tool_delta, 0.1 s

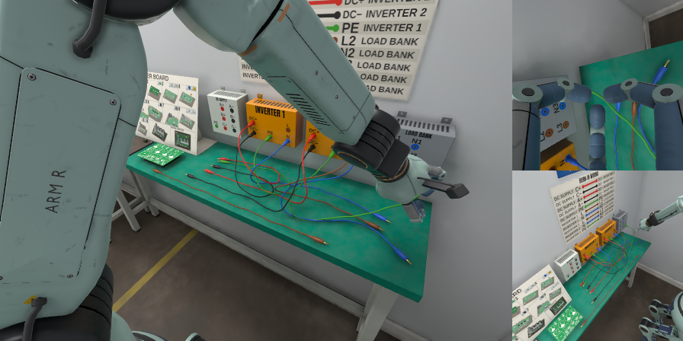R 320 364 377, 66 72 21, -72 69 -6, 16, tips 0 -16 133, 14 8 133, -14 8 133. Camera 519, -4 58 81, 100 6 0

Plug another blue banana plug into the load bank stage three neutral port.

R512517494503513514501t500500500i500500500m499500500
